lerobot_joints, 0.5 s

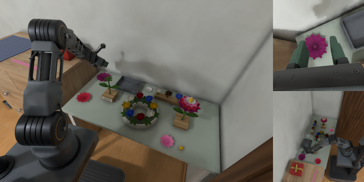R joints -15 40 96 -83 25 -70, 661 83 167, 68 -25 -69, -36 -93 -3, 48. Torso joints 511. Camera -111 -340 720, 71 16 -69, 26 -96 5
{"j1.pos": -15.3, "j2.pos": 40.1, "j3.pos": 95.6, "j4.pos": -82.6, "j5.pos": 25.1, "j6.pos": -70.2, "grip.pos": 51, "t1.pos": 511.5}

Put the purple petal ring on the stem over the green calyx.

{"j1.pos": -16.9, "j2.pos": 57.4, "j3.pos": 80.8, "j4.pos": -83.8, "j5.pos": 25.5, "j6.pos": -68.5, "grip.pos": 51, "t1.pos": 511.5}
